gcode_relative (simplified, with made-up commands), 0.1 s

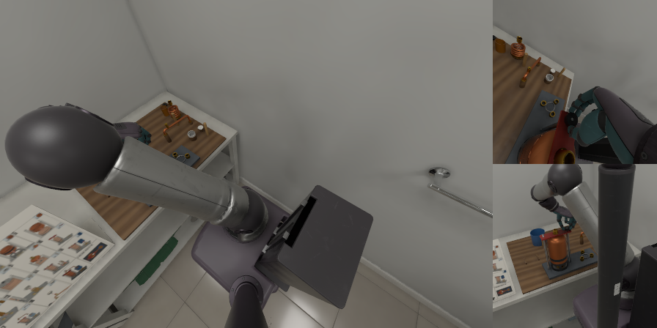R 540 14 1028, 0 0 -100, -20 -98 0, 21, tips 10 27 123, 23 64 125, 6 64 125, -10 43 56, -22 42 51. Base. Camera -19 100 1547, 30 -42 -86, -81 -58 0

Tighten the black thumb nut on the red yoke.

G91 G1 X0.3 Y-0.2 Z2.1 A0.1 B-0.1 C4.0 S25.9
M100 (thumb) 0.5 -2.5 0.0
M100 (index) 0.2 2.7 0.1
M100 (middle) 0.3 2.3 -0.3
